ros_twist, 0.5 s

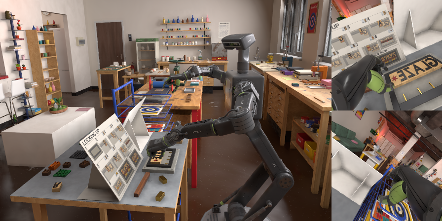R 471 -226 319, 50 7 -86, 86 5 51, 37, tips 15 11 124, 15 82 126, 6 44 74, -10 40 66, -22 40 59. L 507 323 77, 13 -37 -92, -98 8 -18, 27, tips 15 -18 124, 15 -75 125, 6 -43 74, -10 -41 66, -22 -39 60. Base. Camera 333 1561 657, 9 -96 -26, -100 -8 -2

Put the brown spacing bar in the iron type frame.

right_twist: {linear: {x: 0.001, y: 0.001, z: 0.000}, angular: {x: 0.00, y: 0.00, z: 0.00}}
right_gripper: {position: 0.037}
right_thumb: {thumb_x: 0.000, thumb_y: 0.000, thumb_z: 0.000}
right_index: {index_x: 0.000, index_y: 0.000, index_z: 0.000}
right_middle: {middle_x: 0.000, middle_y: 0.000, middle_z: 0.000}
right_ring: {ring_x: 0.000, ring_y: 0.000, ring_z: 0.000}
right_little: {little_x: 0.000, little_y: 0.000, little_z: 0.000}
left_twist: {linear: {x: 0.031, y: 0.228, z: 0.009}, angular: {x: 0.52, y: 0.20, z: -0.01}}
left_gripper: {position: 0.019}
left_thumb: {thumb_x: 0.000, thumb_y: -0.008, thumb_z: -0.001}
left_index: {index_x: 0.000, index_y: 0.010, index_z: -0.001}
left_middle: {middle_x: 0.000, middle_y: 0.000, middle_z: 0.000}
left_ring: {ring_x: 0.000, ring_y: 0.000, ring_z: 0.000}
left_little: {little_x: 0.000, little_y: 0.000, little_z: 0.000}
cmd_vel: {linear: {x: 0.000, y: 0.000}, angular: {z: 0.000}}
